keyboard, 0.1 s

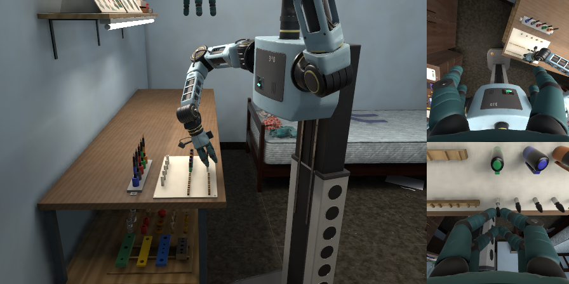R -9 566 1301, 41 91 1, -2 0 100, 4, tips 19 -9 130, 19 10 131, -19 7 131, -19 -5 131. L -39 -6 1007, 0 100 0, -32 0 95, 112, tips 19 66 131, 19 -66 131, -19 -66 131, -19 66 131. Base. Camera 614, 0 35 94, 100 0 0

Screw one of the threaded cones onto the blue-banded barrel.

R> a7 r16 s1 q9 x4
